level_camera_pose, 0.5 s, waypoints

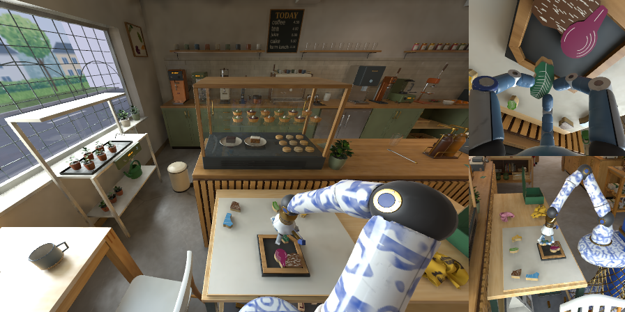R 216 692 430, 4 98 17, -100 4 0, 29, tips 0 -29 133, 16 10 132, -17 11 132. Base. Camera 1581, 0 52 85, 100 0 0
R554673358504598517400504500029t500500500i500500500m500500500 B500500500

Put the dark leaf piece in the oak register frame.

R543678354500600499404500473014t500509495i501494498m501492497
